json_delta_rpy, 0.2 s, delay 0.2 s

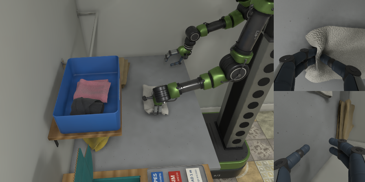R 336 -203 86, 77 0 -64, 64 1 77, 43, tips 0 -30 146, 12 30 147, -12 30 147. L 460 158 17, 5 -10 -99, 1 -100 10, 6, tips 0 10 141, 12 -12 143, -12 -14 144. Base. Camera 574 1041 1001, -1 -73 -68, -100 4 -3

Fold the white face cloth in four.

{"left": {"position": {"x": 0.0, "y": -2.4, "z": 0.4}, "rotation": {"roll": -1.1, "pitch": 0.1, "yaw": 0.0}, "grip": 0.04, "thumb": {"thumb_x": 0.0, "thumb_y": -1.1, "thumb_z": 0.2}, "index": {"index_x": 0.0, "index_y": 1.2, "index_z": 0.4}, "middle": {"middle_x": 0.0, "middle_y": 1.7, "middle_z": -0.3}}}
